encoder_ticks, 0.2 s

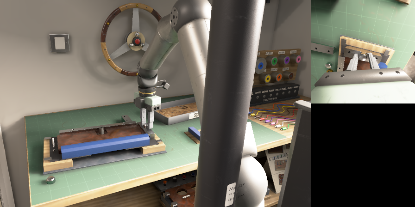R joints 3 29 -2 97 1 53 69, 571 -44 924, 0 0 -100, -97 -26 0, 32. Torso joints 467. Base. Camera -287 352 1333, 84 -43 -32, -44 -90 2
2083,2383,2024,3150,2063,2656,2838,32,467,0,0,2048

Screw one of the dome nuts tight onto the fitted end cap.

2147,2384,2107,3149,2014,2658,2544,32,467,0,0,2048
